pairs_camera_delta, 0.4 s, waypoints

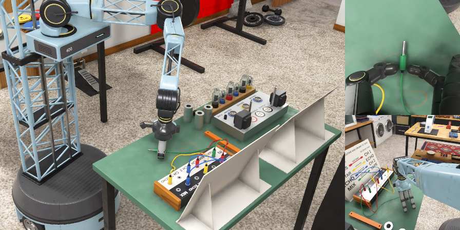R -46 159 1884, -9 79 61, 8 -60 79, 20, tips 0 -23 158, 30 119 162, 0 20 160, -30 125 157. Base. Camera 1184, 5 -83 -55

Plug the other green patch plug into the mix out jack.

position x=-1 y=+5 z=+4 rotation rx=+0.0 ry=-0.1 rz=+0.0 grip=-13 thumb thumb_x=+0 thumb_y=+5 thumb_z=+0 index index_x=+0 index_y=+6 index_z=-6 middle middle_x=+0 middle_y=-9 middle_z=+0 ring ring_x=+0 ring_y=+0 ring_z=+0 | base forward=+0 left=+0 turn_left=+0.0
